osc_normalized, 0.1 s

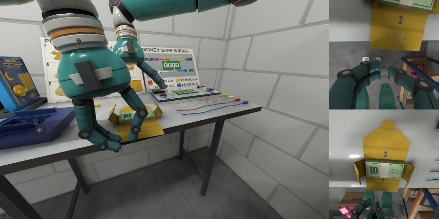R 538 -66 80, -27 2 -96, 5 -100 -3, 126, tips 0 -102 126, 12 103 129, -12 102 129. L 370 -22 39, -4 -17 -98, -4 -98 18, 14, tips 0 16 145, 12 -15 146, -12 -15 147. Base. Camera 185 -33 172, 85 -33 -41, -36 -93 0

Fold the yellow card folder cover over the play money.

[-0.003, 0.001, -0.059, 0.000, 0.000, -0.007, -1.00, 0.000, 0.014, 0.014, 0.000, -0.012, 0.010, 0.000, -0.014, 0.010, 0.000, 0.000, 0.000, 0.000, 0.000, 0.000, 0.78, 0.000, 0.000, 0.000, 0.000, 0.000, 0.000, 0.000, 0.000, 0.000, 0.000, 0.000, 0.000]
